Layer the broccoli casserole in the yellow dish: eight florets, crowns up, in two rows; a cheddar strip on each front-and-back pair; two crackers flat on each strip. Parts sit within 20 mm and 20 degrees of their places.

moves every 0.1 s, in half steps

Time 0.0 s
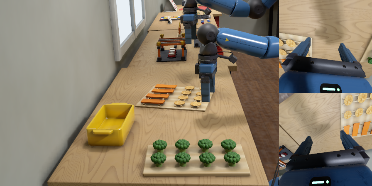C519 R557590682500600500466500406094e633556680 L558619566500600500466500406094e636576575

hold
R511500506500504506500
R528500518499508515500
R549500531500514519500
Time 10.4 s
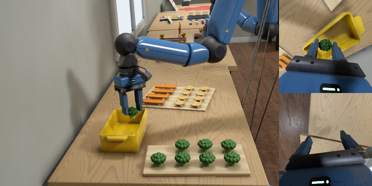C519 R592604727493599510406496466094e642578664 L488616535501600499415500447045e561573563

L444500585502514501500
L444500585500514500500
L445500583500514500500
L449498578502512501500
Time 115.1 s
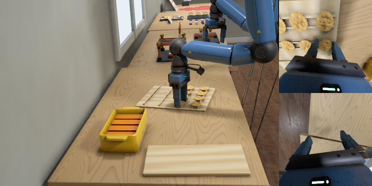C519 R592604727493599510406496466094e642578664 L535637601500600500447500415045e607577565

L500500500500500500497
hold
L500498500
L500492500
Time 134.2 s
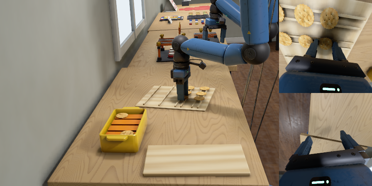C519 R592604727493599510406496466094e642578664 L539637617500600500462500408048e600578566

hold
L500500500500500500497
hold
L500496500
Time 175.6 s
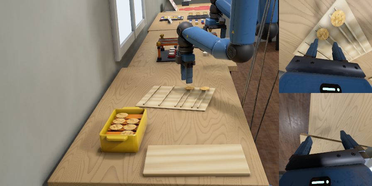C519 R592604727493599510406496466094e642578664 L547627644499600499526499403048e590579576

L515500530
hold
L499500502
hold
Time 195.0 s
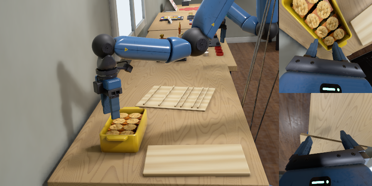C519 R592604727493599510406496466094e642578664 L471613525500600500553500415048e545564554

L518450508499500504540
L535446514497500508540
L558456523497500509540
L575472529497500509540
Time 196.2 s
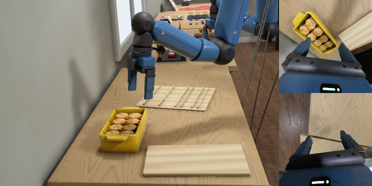C519 R592604727493599510406496466094e642578664 L496601535489599496553502415093e570576564

hold
hold
hold
hold
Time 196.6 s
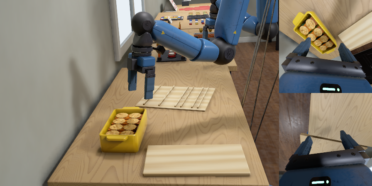C519 R592604727493599510406496466094e642578664 L496601535489599496553502415093e570576564

hold
hold
hold
hold
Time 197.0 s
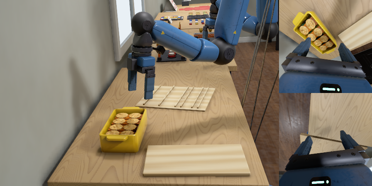C519 R592604727493599510406496466094e642578664 L496601535489599496553502415093e570576564

done
